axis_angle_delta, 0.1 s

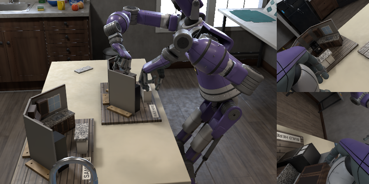R 446 82 206, 30 30 -91, -70 71 0, 34, tips 15 13 124, 15 80 125, 6 45 63, -10 44 55. L 345 430 287, 0 0 -100, -98 17 0, 21, tips 14 -29 124, 24 -65 125, 7 -65 126, -10 -40 66. Base. Camera 540 1555 831, -11 -89 -44, -99 12 1

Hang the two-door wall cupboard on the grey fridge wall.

right position: 0.3 0.4 -0.1; gripper: 1.9; thumb: 0.1 2.2 -0.4; index: 0.2 -2.3 -0.4; middle: 0.0 0.0 0.0; ring: 0.0 0.0 0.0
left position: 0.0 0.0 0.0; gripper: 2.1; thumb: 0.0 0.0 0.0; index: 0.0 0.0 0.0; middle: 0.0 0.0 0.0; ring: 0.0 0.0 0.0
base: 0.0 0.0 0.0
